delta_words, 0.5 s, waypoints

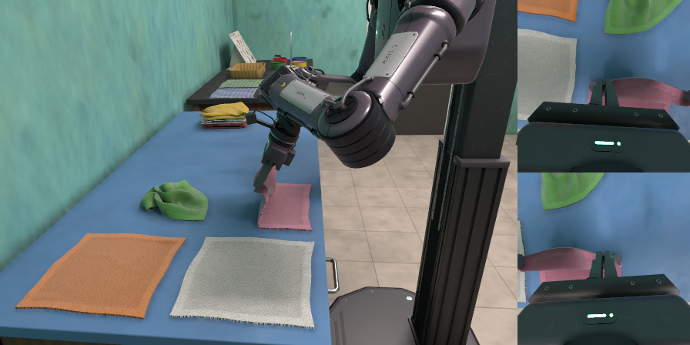R 9 408 1036, -46 89 4, 10 0 99, 3. L -16 411 864, -45 89 4, 10 0 99, 4. Base. Camera 1285, -2 41 91, 100 4 0

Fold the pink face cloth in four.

R right 42 down 22 near 8 tipaway 1 tipleft 7 close 3 L right 41 down 21 near 4 tipaway 1 tipleft 7 open 2 B500500500
